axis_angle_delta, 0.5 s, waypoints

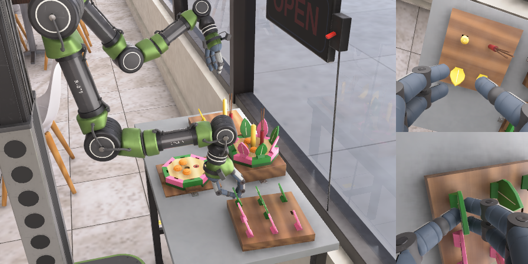R 519 -282 81, 44 -3 -90, 90 -6 44, 0, tips 0 -8 145, 12 9 146, -12 9 146. L 621 293 265, 10 5 -99, 22 -98 -2, 28, tips 0 23 146, 12 -22 147, -12 -22 147. Base. Camera 159 -1406 986, 19 85 -50, 97 -24 -4

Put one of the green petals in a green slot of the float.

right position: -1.5 4.7 5.6; rotation: 0.03 -0.60 -0.80 10.9; gripper: 0.0; thumb: 0.0 1.1 -0.5; index: 0.0 -0.7 -0.3; middle: 0.0 -0.7 -0.3
left gripper: 2.8; thumb: 0.0 0.0 0.0; index: 0.0 0.0 -0.1; middle: 0.0 0.0 -0.1
base: 0.0 0.0 0.0
